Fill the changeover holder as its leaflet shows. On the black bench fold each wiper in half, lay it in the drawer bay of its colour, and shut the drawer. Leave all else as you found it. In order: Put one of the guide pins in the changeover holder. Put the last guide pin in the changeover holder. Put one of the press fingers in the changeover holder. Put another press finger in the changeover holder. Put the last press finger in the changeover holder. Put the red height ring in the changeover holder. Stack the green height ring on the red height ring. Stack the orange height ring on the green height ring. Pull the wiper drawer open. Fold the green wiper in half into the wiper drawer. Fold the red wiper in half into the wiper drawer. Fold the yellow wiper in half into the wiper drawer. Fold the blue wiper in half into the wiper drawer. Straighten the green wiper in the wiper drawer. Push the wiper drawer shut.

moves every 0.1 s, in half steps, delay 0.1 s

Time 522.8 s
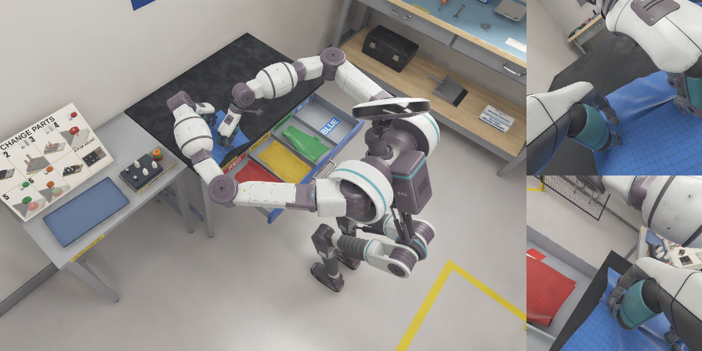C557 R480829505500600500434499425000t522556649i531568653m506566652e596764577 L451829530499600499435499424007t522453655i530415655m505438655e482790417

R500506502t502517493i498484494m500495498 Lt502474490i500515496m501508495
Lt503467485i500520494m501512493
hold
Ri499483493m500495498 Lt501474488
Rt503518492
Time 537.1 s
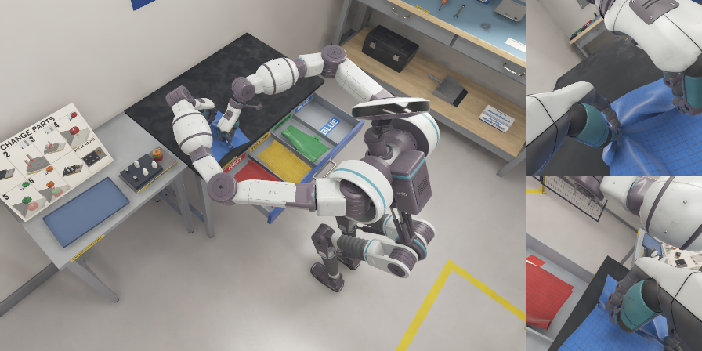C557 R480821505500600500434500425000t518549651i532561654m505565655e596760577 L452821530499600499435499424000t525443652i530425652m506439655e482788418

R498500500t500477501i501529502m500523501 L500494500
R498498500t501477501m501524500 L500492498
Ri499520498 L500490498
R498498500t501494500 L502490498
R498498502t501499501i498504499 L502488498
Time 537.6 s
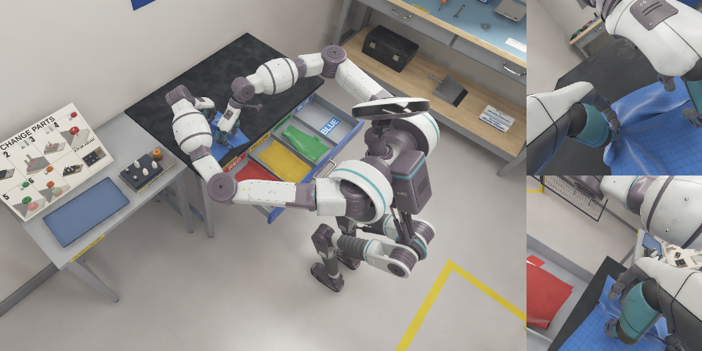C557 R479821505500600500434500425044t519525652i533588656m505590655e596760577 L452820530499600499435499424000t525443652i530425652m506439655e482787417

R498498502 L502486498
R498498500 L500484498
R498498500t501501500 L502486498
R498498500 L502486498
R498498500502500500500t502501500i499500499m500499500 L502486498
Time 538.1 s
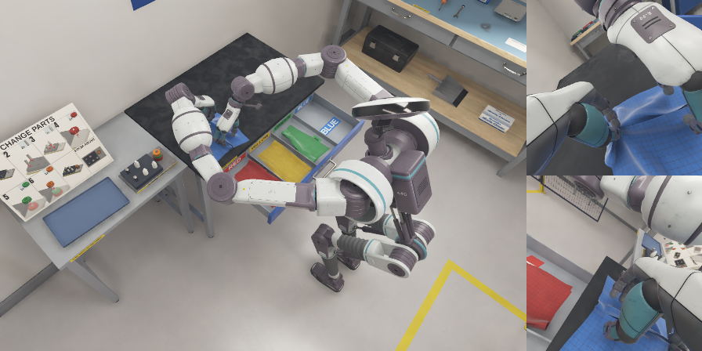C557 R479820506500600500434500425048t520523653i531592655m506592655e596760576 L452816530499600499435499424000t525443652i530425652m506439655e481786417

R498498500t501500500 L500488498
R498498500 L500490498
L500492498
R500498500 L500492500
hold
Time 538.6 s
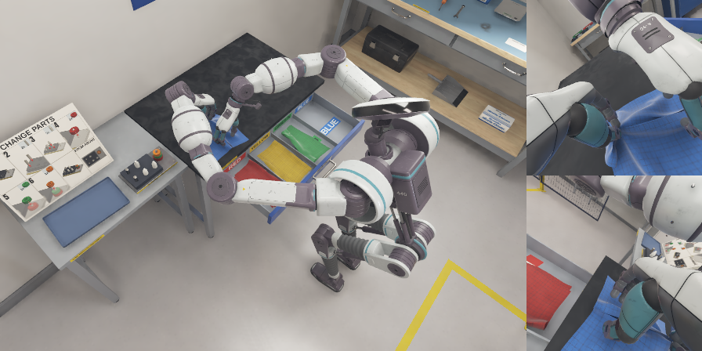C557 R478820506500600500434500425047t521524653i530592654m506592655e595760576 L452813529499600499435499424000t525443652i530425652m506439655e481785417

L500498500
hold
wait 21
R498502500t500503500i500498500m500496500 L500502500
R498504500t500505500i500496500m500494500 L500506500
R500508500i500496500 L498510502
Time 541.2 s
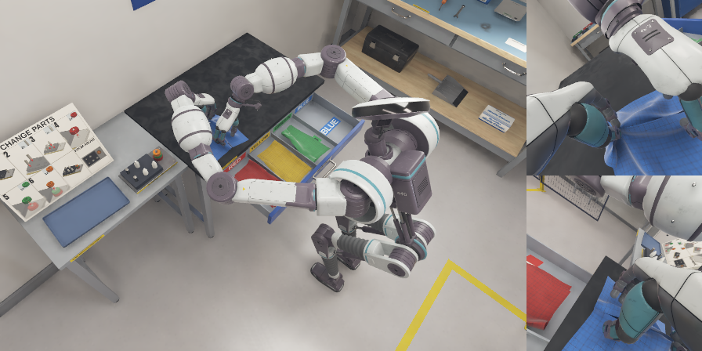C557 R478820506500600500434500425045t521525653i530591654m506590655e595760576 L452813529499600499435499424000t525443652i530425652m506439655e481785417

R500508500t500504500i500496500 L498512502
R500510500t500499500i500501500 L498512502
R500510500t501506499i500496499m500497499 L498514502
R500512502t500500501i500499500m500499500 L498516502
R500512502t500502500i500499500m500499500 L498520504
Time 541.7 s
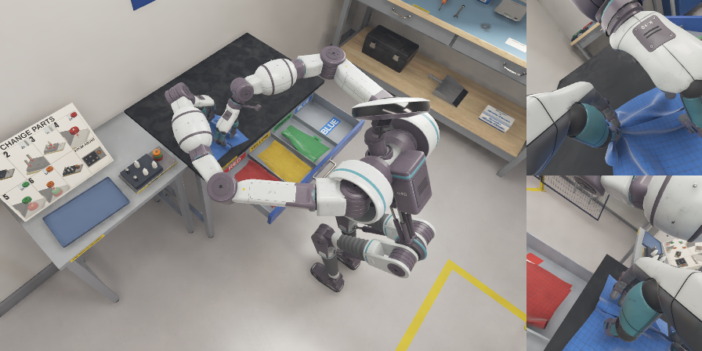C557 R478822506500600500434500425035t522530653i530586654m506584654e595761576 L452816530499600499435499424000t525443652i530425652m506439655e481786417

R500512502t501511498i500493499m500496499 L496520504
R498512500t500501500i500499501m500501500 L496520502
R498512502 L496518502e500500498
R500512500i500503501 L498516502
R500510502498500498500 L498512502
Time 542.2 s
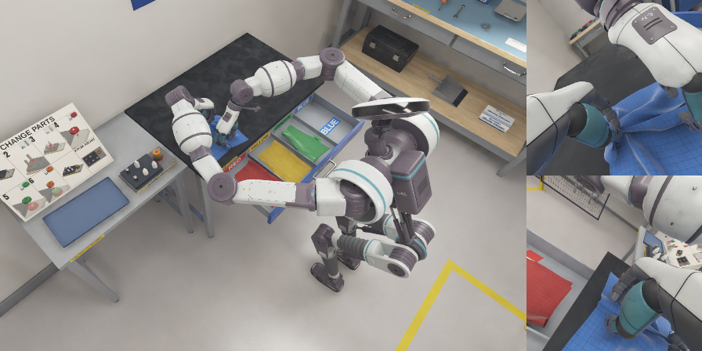C557 R478826506500600500434500425031t522533653i530584655m506585654e595763576 L451821530499600499435499424000t525443652i530425652m506439655e482788418

R500508500 L498512502
R500506500e496498498 L498510502
R500506500 L498508500
hold
L500502500
